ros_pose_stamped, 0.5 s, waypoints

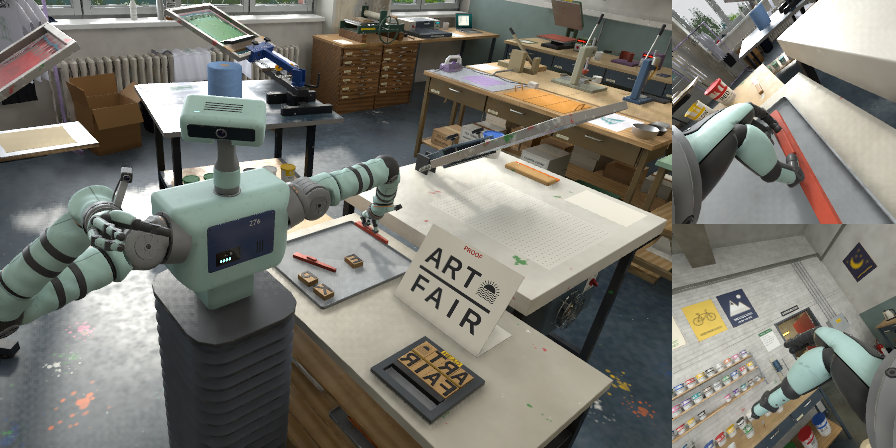R 394 -345 678, 88 48 3, 44 -82 35, 81, tips 13 -10 103, 18 89 104, 3 90 105. L -206 737 59, 2 17 -99, 100 -3 2, 22, tips 13 -16 91, 14 -63 91, 5 -37 53. Base. Camera 1043 -560 1083, -65 58 -49, 63 77 9
right_pose: {position: {x: 0.3938, y: -0.3451, z: 0.6781}, orientation: {x: -0.633, y: -0.292, z: -0.715, w: 0.050}}
right_gripper: {position: 0.0806}
right_thumb: {thumb_x: 0.0126, thumb_y: -0.0103, thumb_z: 0.1033}
right_index: {index_x: 0.0178, index_y: 0.0890, index_z: 0.1043}
right_middle: {middle_x: 0.0034, middle_y: 0.0896, middle_z: 0.1053}
left_pose: {position: {x: -0.2059, y: 0.7365, z: 0.0587}, orientation: {x: -0.714, y: -0.695, z: -0.065, w: 0.052}}
left_gripper: {position: 0.0218}
left_thumb: {thumb_x: 0.0133, thumb_y: -0.0156, thumb_z: 0.0906}
left_index: {index_x: 0.0135, index_y: -0.0634, index_z: 0.0909}
left_middle: {middle_x: 0.0050, middle_y: -0.0367, middle_z: 0.0534}
base: {forward: 0.0000, left: 0.0000, turn_left: 0.000}

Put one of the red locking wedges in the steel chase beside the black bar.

right_pose: {position: {x: 0.3944, y: -0.3457, z: 0.6778}, orientation: {x: -0.633, y: -0.292, z: -0.715, w: 0.051}}
left_pose: {position: {x: -0.1317, y: 0.6491, z: 0.0855}, orientation: {x: -0.710, y: -0.699, z: -0.081, w: -0.009}}
left_gripper: {position: 0.0072}
left_thumb: {thumb_x: 0.0135, thumb_y: -0.0225, thumb_z: 0.0891}
left_index: {index_x: 0.0144, index_y: -0.0570, index_z: 0.0892}
left_middle: {middle_x: 0.0050, middle_y: -0.0377, middle_z: 0.0527}
